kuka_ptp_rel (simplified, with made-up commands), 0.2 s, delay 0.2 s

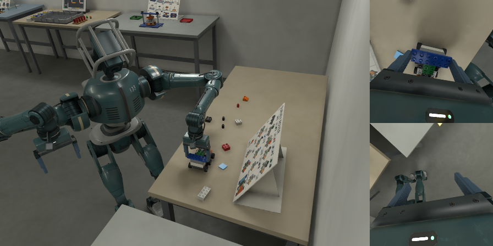R joints 140 69 -110 104 -66 112 -143, 369 -361 305, 0 0 -100, 0 -100 0, 110. L joints 98 42 -101 103 94 -83 1, 459 175 83, 1 0 -100, -86 -51 -1, 95. Torso joints 304. Base. Camera 1295 -411 996, -69 44 -58, 58 81 -7

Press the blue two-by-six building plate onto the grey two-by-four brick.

L: PTP_REL {A1 -0.02, A2 0.06, A3 0.02, A4 0.07, A5 -0.06, A6 0.09, A7 0.01}
L: GRIP(106.7)
